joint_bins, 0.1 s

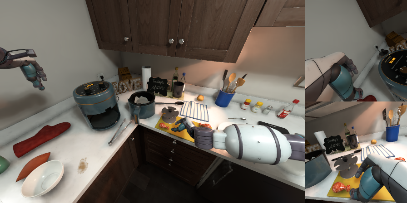R joints 81 63 -101 128 6 -57 145, 616 -160 986, 38 58 -72, 84 -55 0, 23, tips 21 27 153, 22 87 154, 9 55 93. L joints 15 108 4 120 61 -66 73, 600 549 1330, 21 13 -97, -82 -51 -25, 49, tips 22 -23 153, 30 -93 154, 6 -93 154. Torso joints 551. Base. Head 0 36. Camera 139 0 1547, 81 0 -59, 0 -100 0

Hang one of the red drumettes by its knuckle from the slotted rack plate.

128 128 127 128 127 128 129 44 128 131 128 128 126 128 128 128 128 128 128 128 128 128 128 128 105 128 128 128 128 128 128 128 128 128 128 128 128 128 128 128
